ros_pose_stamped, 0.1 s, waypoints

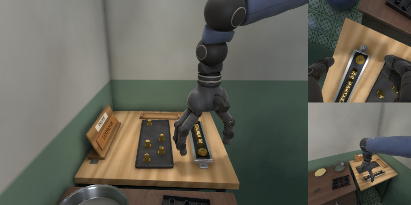R 744 -186 64, 0 0 -100, 62 79 0, 122, tips 0 -74 177, 15 70 178, -15 70 178. Base. Camera 530 341 406, 56 -75 -36, -80 -60 -1
pose: {position: {x: 0.7443, y: -0.1864, z: 0.0635}, orientation: {x: -0.327, y: -0.945, z: -0.002, w: 0.000}}
gripper: {position: 0.1222}
thumb: {thumb_x: 0.0000, thumb_y: -0.0743, thumb_z: 0.1766}
index: {index_x: 0.0152, index_y: 0.0704, index_z: 0.1781}
middle: {middle_x: -0.0152, middle_y: 0.0704, middle_z: 0.1780}
base: {forward: 0.0000, left: 0.0000, turn_left: 0.000}

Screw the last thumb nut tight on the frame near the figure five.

pose: {position: {x: 0.7450, y: -0.1861, z: 0.0609}, orientation: {x: -0.260, y: -0.966, z: -0.002, w: 0.001}}
gripper: {position: 0.1055}
thumb: {thumb_x: 0.0000, thumb_y: -0.0673, thumb_z: 0.1766}
index: {index_x: 0.0152, index_y: 0.0584, index_z: 0.1781}
middle: {middle_x: -0.0152, middle_y: 0.0584, middle_z: 0.1780}
